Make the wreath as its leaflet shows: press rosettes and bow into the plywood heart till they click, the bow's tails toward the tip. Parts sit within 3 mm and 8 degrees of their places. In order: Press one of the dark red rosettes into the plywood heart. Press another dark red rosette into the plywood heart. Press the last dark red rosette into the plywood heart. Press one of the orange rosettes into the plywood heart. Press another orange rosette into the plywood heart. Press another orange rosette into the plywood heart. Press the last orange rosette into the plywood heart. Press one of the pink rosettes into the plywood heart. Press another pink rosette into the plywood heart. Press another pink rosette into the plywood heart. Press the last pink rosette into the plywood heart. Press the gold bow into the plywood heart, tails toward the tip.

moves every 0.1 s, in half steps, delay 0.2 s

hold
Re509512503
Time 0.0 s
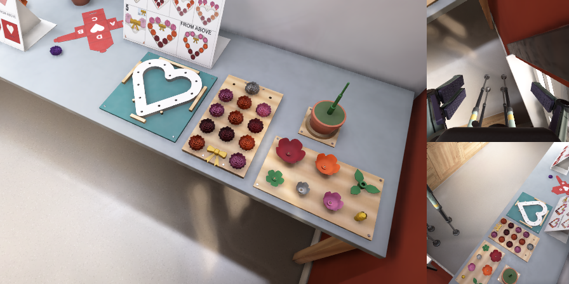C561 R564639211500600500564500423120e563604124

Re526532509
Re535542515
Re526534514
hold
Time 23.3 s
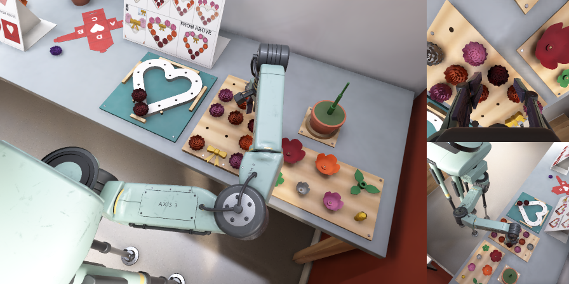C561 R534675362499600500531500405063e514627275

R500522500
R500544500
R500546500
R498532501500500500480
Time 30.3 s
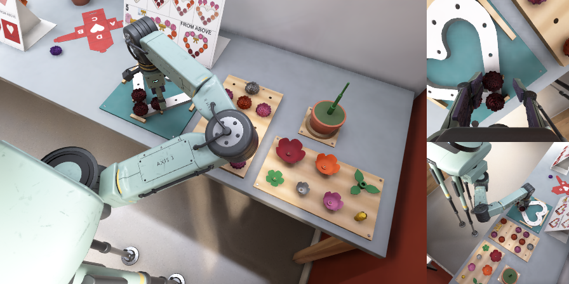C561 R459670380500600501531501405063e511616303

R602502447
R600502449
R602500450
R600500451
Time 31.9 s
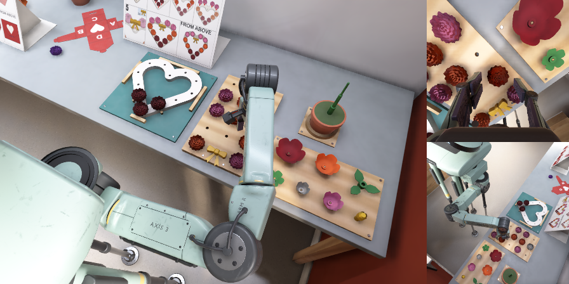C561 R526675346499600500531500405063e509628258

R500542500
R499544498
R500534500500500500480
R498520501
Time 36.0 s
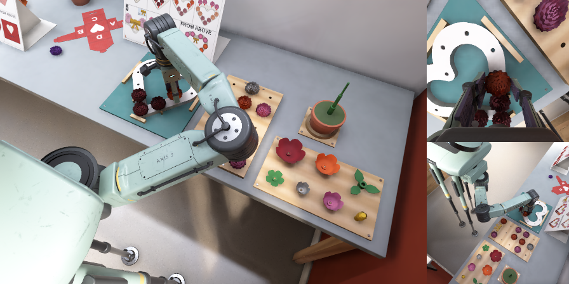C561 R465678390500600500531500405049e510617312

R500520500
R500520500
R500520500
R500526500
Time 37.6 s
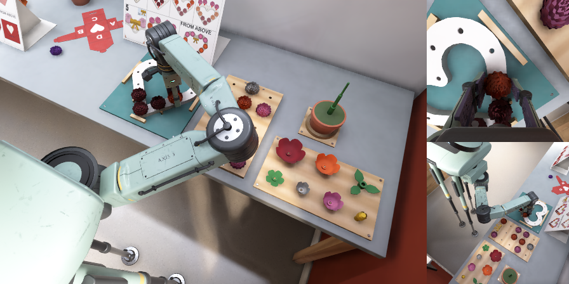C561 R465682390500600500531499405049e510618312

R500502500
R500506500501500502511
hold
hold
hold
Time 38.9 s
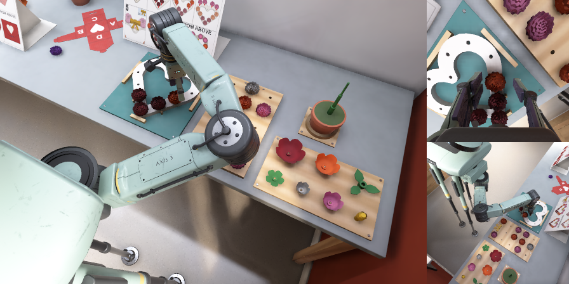C561 R474670390500600500531501405063e510615307

R599500493
R599500493
R599500496
R600502495
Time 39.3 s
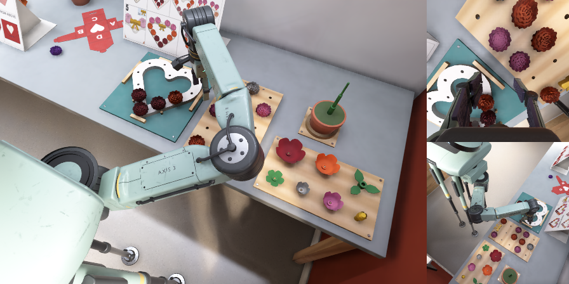C561 R495669388499600500531500405063e512618300

R598504494
R595508494
R586512495
R561520497
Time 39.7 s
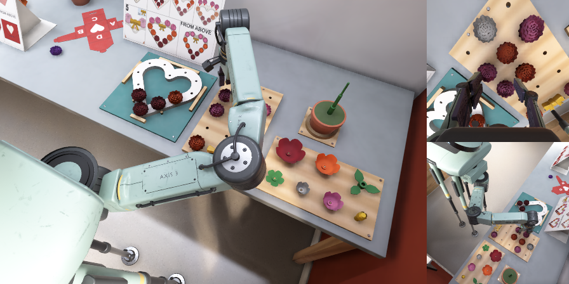C561 R516670387499600500531500405063e514622298

R535526498
R514518500
R503506501
hold
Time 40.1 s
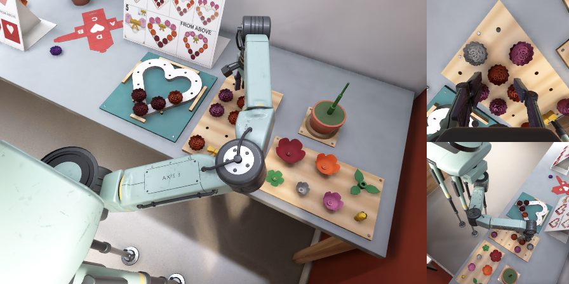C561 R526675386499600500531500405063e514624297

hold
R500522500
R500542500
R499544498
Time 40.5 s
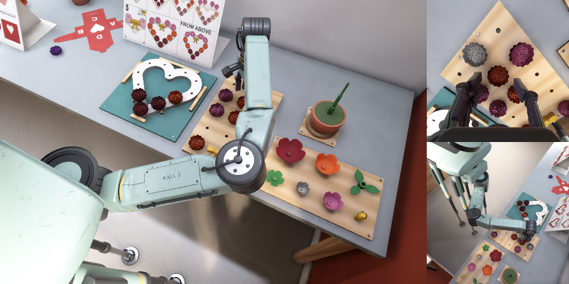C561 R526675386500600500531500405063e514624297

R500532500500500500480
R500518500
R500510500
hold
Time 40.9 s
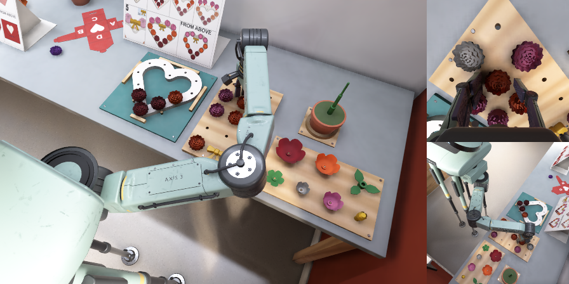C561 R526684386500600500531500405063e515629297

hold
hold
hold
hold
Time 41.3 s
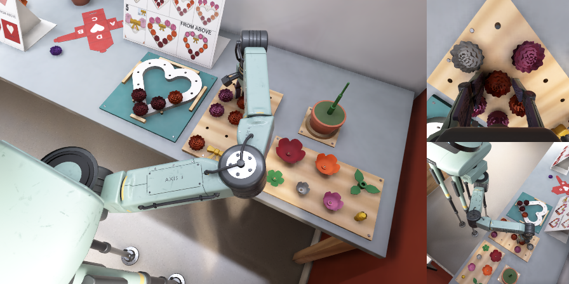C561 R526684386500600500531500405051e515629297

hold
R498478501500500500492
R496456501500500500504
R485436503
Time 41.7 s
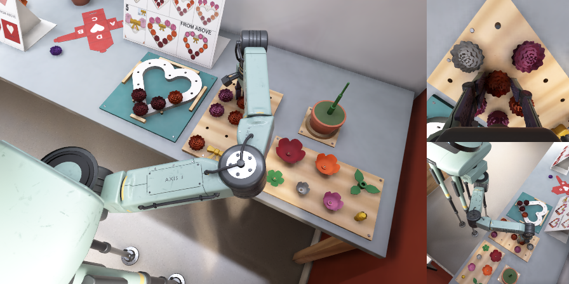C561 R526683386500600500531500405049e515628297

R470430509
R440448514
R413474521
R402494523e491482523
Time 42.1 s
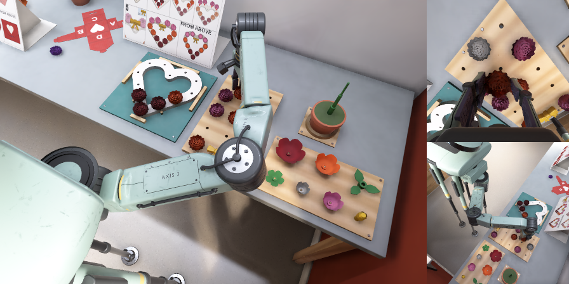C561 R518669388500600500531500405049e513621299

R400498524e490482528
R400500524
R399504525
R406516523
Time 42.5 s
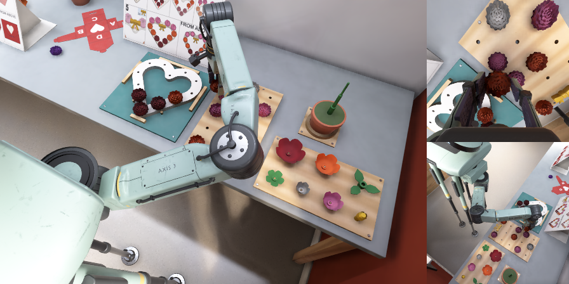C561 R497669393500600500531500405049e511617305

R417526520
R446534513
R476536507
R494524502
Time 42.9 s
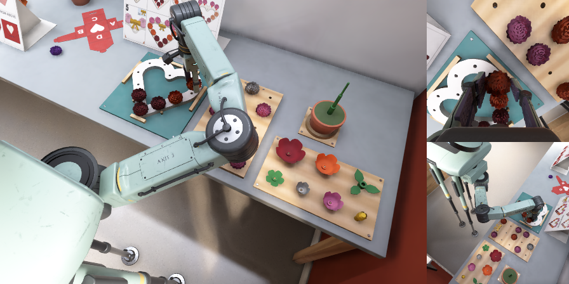C561 R480674398500600500531500405049e510618313

hold
hold
hold
R501508502
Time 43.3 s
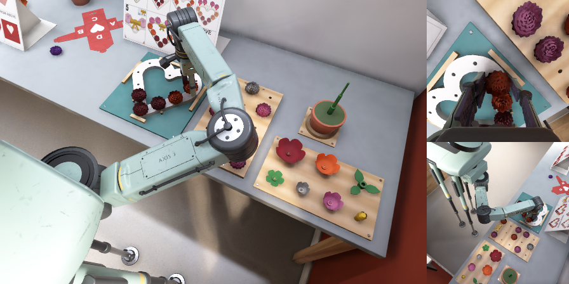C561 R479677398500600500531500405049e510619313

R501516502
R500520500
R500520500
R500520500
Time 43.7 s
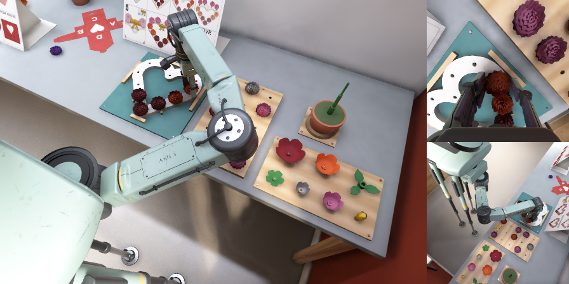C561 R479679398500600500531500405050e510621313

R500522500
R500518500
R500524500
R500526500
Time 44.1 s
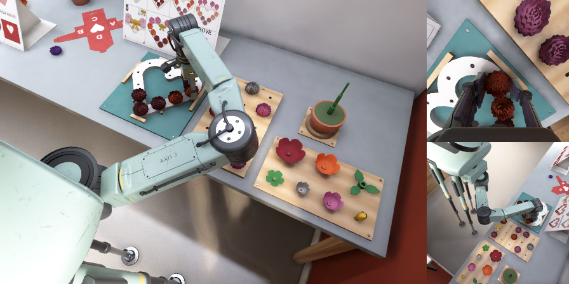C561 R479682398500600500531500405050e511622313

hold
hold
hold
R500508500
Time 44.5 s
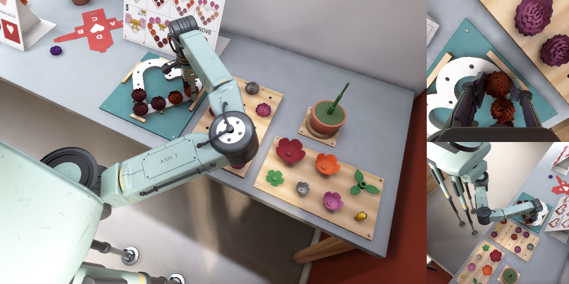C561 R479683398500600501531501405050e511622313

R500500500
R500496500
R498494501
hold
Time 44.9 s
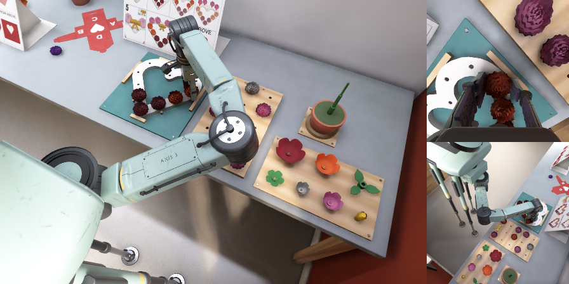C561 R479683398500600500531500405049e511622313

R500496500
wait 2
R500502500
R500506500500500500511
hold
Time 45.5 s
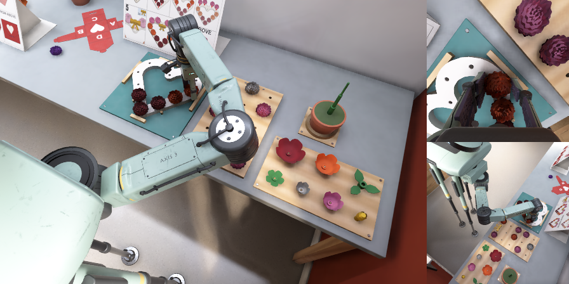C561 R479682398500600500531500405049e511622313

hold
hold
R500496500
R500476500
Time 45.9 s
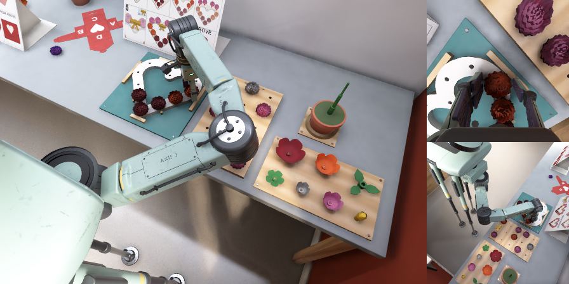C561 R479683398500600500531500405060e511622313

R503454498500502500500
R524442481500512500500
R551444465500522500503
R574464449500538500500
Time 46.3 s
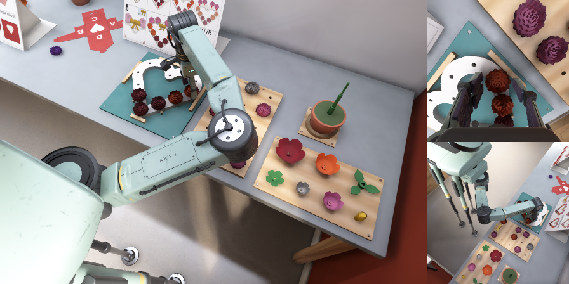C561 R480676397500600500530500405060e510618311

R586486439500552500500
R589498435500560500500
R591500435498562501500
R590506436498560501500
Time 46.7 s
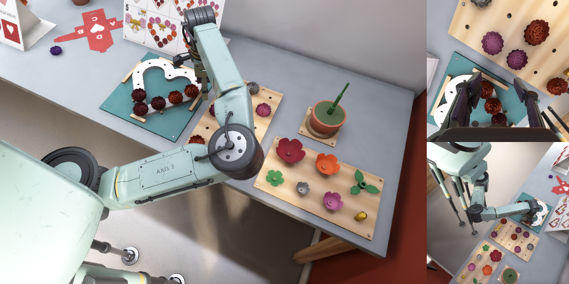C561 R496670386500600501498501400063e512615294

R582512442500556500500e494494438
R560522457500544500500
R535528474499530498500
R517520489499516498500
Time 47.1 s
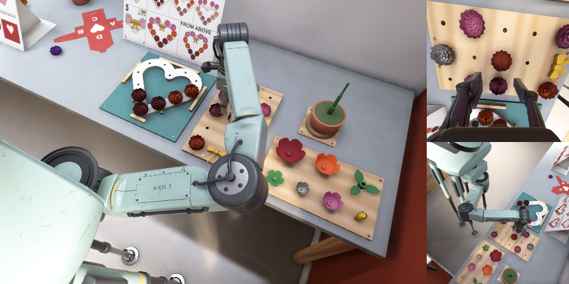C561 R514671372500600501456500410063e511615281

hold
hold
R500500500
R501504502
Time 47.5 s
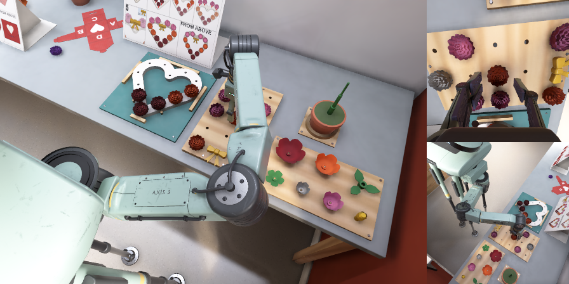C561 R518674370500600500447500415063e511616280

R501522502
R500542500
R500544500
R500534500500500500480
